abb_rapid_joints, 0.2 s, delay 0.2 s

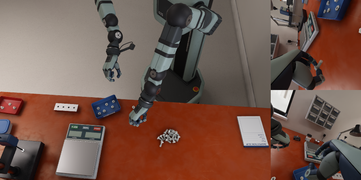R joints 111 15 69 99 21 26 -25, 558 125 165, 19 56 -81, 88 27 39, 15, tips 14 19 91, 15 57 92, 5 36 62, -8 34 55. L joints 134 3 -12 101 -2 11 -31, 590 327 56, 10 40 -91, -97 25 1, 2, tips 16 -28 90, 16 -48 91, 5 -38 53, -9 -36 47. Torso joints 620. Camera 801 651 1006, -28 -43 -86, -78 63 -6
T_ROB_R: MoveAbsJ [110.9,15.3,68.9,99.0,21.4,26.5,-24.8], vmax, fine, tool0;
T_ROB_R: g_MoveTo 14.9;
T_ROB_R: Set_thumb [13.8,19.0,90.8];
T_ROB_R: Set_index [14.6,56.5,91.6];
T_ROB_R: Set_middle [5.3,36.4,62.3];
T_ROB_R: Set_ring [-8.4,33.6,55.3];
T_ROB_L: MoveAbsJ [133.6,3.1,-11.9,101.2,-2.2,10.6,-30.6], vmax, fine, tool0;
T_ROB_L: g_MoveTo 2.4;
T_ROB_L: Set_thumb [15.9,-27.8,90.0];
T_ROB_L: Set_index [16.2,-48.0,91.1];
T_ROB_L: Set_middle [5.4,-37.7,53.0];
T_ROB_L: Set_ring [-8.8,-36.1,47.1];
Set_torso [620.2];

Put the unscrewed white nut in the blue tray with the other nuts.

T_ROB_R: MoveAbsJ [111.0,-2.5,70.8,82.8,40.6,18.0,-13.1], vmax, fine, tool0;
T_ROB_R: g_MoveTo 12.4;
T_ROB_R: Set_thumb [14.2,21.3,90.8];
T_ROB_R: Set_index [13.7,56.5,91.6];
T_ROB_R: Set_middle [5.3,36.4,63.3];
T_ROB_R: Set_ring [-8.4,33.6,56.3];
T_ROB_L: MoveAbsJ [126.0,14.1,-17.0,82.6,-8.3,0.3,-34.7], vmax, fine, tool0;
T_ROB_L: g_MoveTo 0.0;
T_ROB_L: Set_thumb [16.4,-34.6,86.9];
T_ROB_L: Set_index [16.5,-42.1,88.3];
T_ROB_L: Set_middle [5.4,-37.8,53.0];
T_ROB_L: Set_ring [-8.7,-35.4,47.5];
